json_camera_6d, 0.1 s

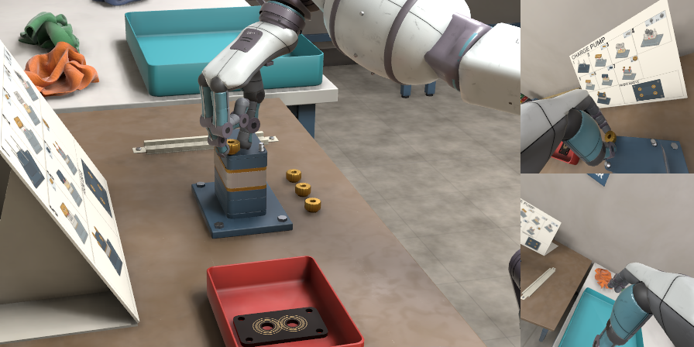R 55 -595 1699, -1 92 40, -99 4 -12, 119, tips 21 -14 152, 30 130 154, 6 130 155. L -39 -46 1223, -2 92 40, 69 -28 67, 8, tips 21 -36 153, 24 -75 155, 9 -54 90. Camera 585, 1 -92 -40
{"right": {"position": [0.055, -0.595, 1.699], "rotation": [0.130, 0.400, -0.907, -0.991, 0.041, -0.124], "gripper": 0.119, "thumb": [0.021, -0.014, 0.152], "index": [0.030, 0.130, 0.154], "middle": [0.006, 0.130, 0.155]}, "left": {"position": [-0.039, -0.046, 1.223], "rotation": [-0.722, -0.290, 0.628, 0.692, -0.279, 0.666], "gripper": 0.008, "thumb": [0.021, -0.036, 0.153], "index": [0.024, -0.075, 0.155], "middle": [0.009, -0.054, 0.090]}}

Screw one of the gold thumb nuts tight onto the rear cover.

{"right": {"position": [0.056, -0.595, 1.699], "rotation": [0.130, 0.400, -0.907, -0.991, 0.040, -0.124], "gripper": 0.119, "thumb": [0.021, -0.014, 0.152], "index": [0.030, 0.130, 0.154], "middle": [0.006, 0.130, 0.155]}, "left": {"position": [-0.040, -0.047, 1.223], "rotation": [-0.495, -0.359, 0.791, 0.869, -0.186, 0.459], "gripper": 0.000, "thumb": [0.023, -0.046, 0.151], "index": [0.026, -0.064, 0.152], "middle": [0.009, -0.054, 0.086]}}
